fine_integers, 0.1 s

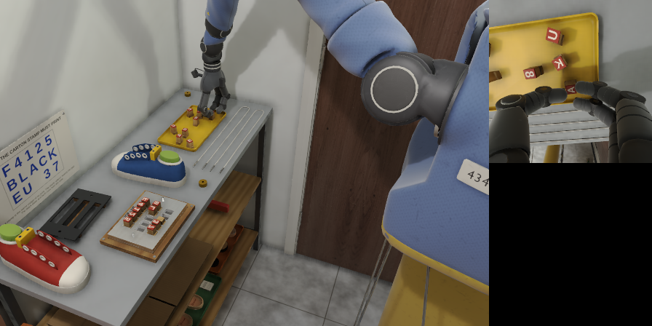R -186 -957 851, 1 0 -100, -100 -9 -1, 10, tips 0 -17 158, 15 16 160, -15 16 159. Base. Camera 856 -39 1670, -64 -47 -60, -61 80 2
-18612,-95695,85062,-23149,21153,-107,1041,0,-1693,15801,1517,1642,15993,-1517,1554,15942,0,0,0

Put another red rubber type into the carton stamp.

-18607,-95701,86568,-23149,21153,-108,0,0,-1435,15654,1517,1327,15892,-1517,1333,15875,5,1,3
